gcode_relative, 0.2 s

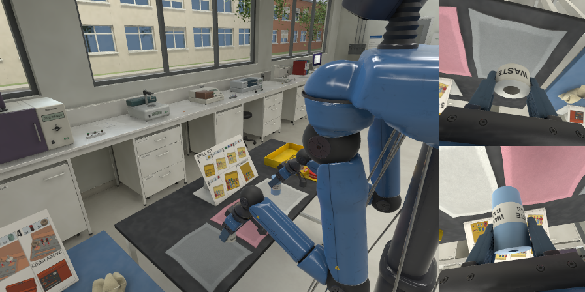R 431 -201 193, 62 0 -79, 1 100 0, 51. L 387 202 179, 44 0 -90, 0 100 0, 50. Base. Camera -77 739 832, 62 -68 -39, -74 -67 -3

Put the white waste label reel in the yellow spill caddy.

T1 G91 G1 X0.0 Y0.0 Z0.0 A0.0 B0.0 C0.0 S44.0
T2 G91 G1 X0.0 Y0.0 Z0.0 A0.0 B0.0 C0.0 S44.2
M100 (base) -2.8 -38.3 0.0
